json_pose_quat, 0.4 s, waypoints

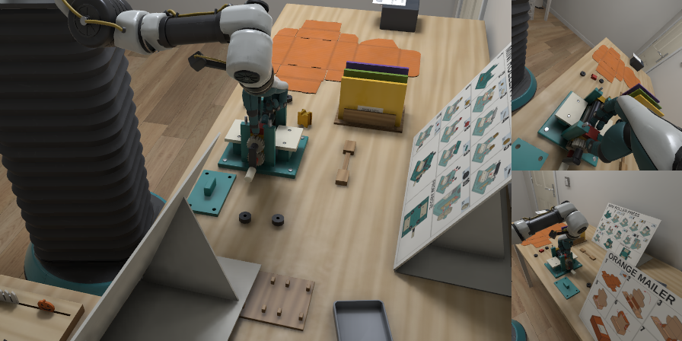R 518 -404 113, 0 0 -100, 26 97 0, 22, tips 15 28 125, 24 66 125, 6 65 126, -10 41 66, -21 39 60. Base. Camera 521 -1348 720, -1 79 -61, 100 0 -1
{"arm": {"position": [0.518, -0.404, 0.113], "rotation": [0.001, 0.132, 0.991, 0.000], "gripper": 0.022, "thumb": [0.015, 0.028, 0.125], "index": [0.024, 0.066, 0.125], "middle": [0.006, 0.065, 0.126], "ring": [-0.010, 0.041, 0.066], "little": [-0.021, 0.039, 0.060]}, "base": [0.000, 0.000, 0.000]}

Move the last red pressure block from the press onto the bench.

{"arm": {"position": [0.518, -0.404, 0.107], "rotation": [-0.001, 0.132, 0.991, 0.001], "gripper": 0.002, "thumb": [0.014, 0.030, 0.125], "index": [0.024, 0.060, 0.125], "middle": [0.006, 0.062, 0.126], "ring": [-0.010, 0.041, 0.065], "little": [-0.021, 0.039, 0.059]}}
